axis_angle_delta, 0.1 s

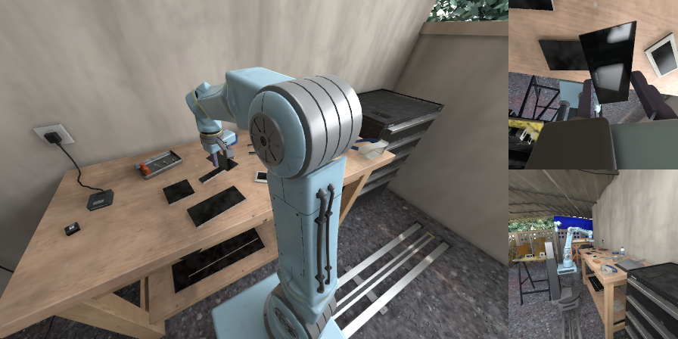R 472 59 167, 0 0 -100, 41 -91 0, 49. Base. Head -26 40. Camera 16 147 514, 68 -34 -64, -45 -90 0

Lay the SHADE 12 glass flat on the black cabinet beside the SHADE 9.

position: 1.4 -4.5 0.0; rotation: 0.00 0.00 -1.00 14.7; gripper: 4.0
base: 0.0 0.0 0.0
